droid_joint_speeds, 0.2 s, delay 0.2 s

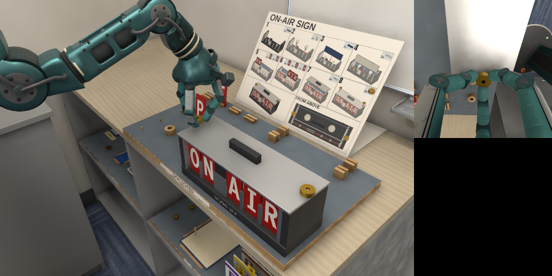R joints -6 18 94 -8 -75 -168, 530 35 159, -4 0 -100, -99 10 4, 19, tips 0 -18 152, 16 9 152, -15 9 151. Torso joints 830. Base. Camera 345 -598 555, 25 78 -57, 94 -35 -6

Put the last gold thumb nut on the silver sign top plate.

[-0.16, 0.06, -0.10, -0.73, -0.22, 1.19, 0.97, 0.000, 0.010, -0.006, -0.010, -0.005, -0.010, 0.010, -0.005, -0.006, 0.000, 0.000, 0.000, 0.00]
